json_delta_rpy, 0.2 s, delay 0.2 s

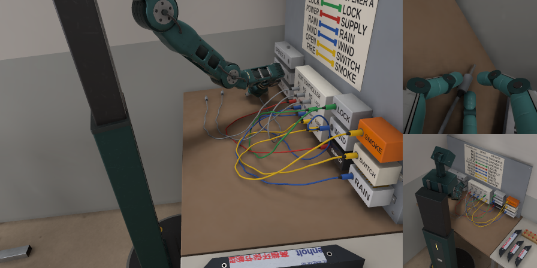R 557 322 21, 32 80 -51, 90 -9 43, 25, tips 0 -21 153, 18 10 153, -18 10 153. Base. Camera -55 -872 605, 21 83 -52, 94 -31 -11

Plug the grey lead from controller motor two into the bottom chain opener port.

{"arm": {"grip": 0.09, "thumb": {"thumb_x": 0.0, "thumb_y": 4.2, "thumb_z": -0.1}, "index": {"index_x": -3.6, "index_y": -2.3, "index_z": -0.1}, "middle": {"middle_x": 3.6, "middle_y": -2.3, "middle_z": -0.1}}}
